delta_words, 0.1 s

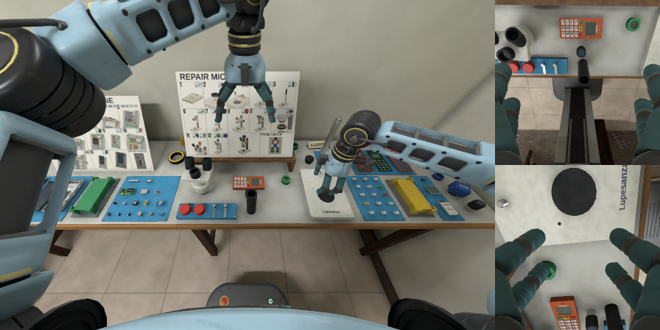R 252 456 309, -1 100 3, -13 3 -99, 56, tips 19 -36 131, 19 36 131, -19 36 131, -19 -36 131. L -6 234 364, 0 100 0, 100 0 0, 112, tips 19 66 131, 19 -66 131, -19 -66 131, -19 66 131. Base. Head 0 50. Camera 1369, 0 77 64, 100 0 0

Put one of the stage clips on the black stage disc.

R left 74 up 28 near 7 tipaway 1 cw 9 tipleft 2 open 1t500500500i500501500m500500500r500499500 L away 1 B500500500 E499500
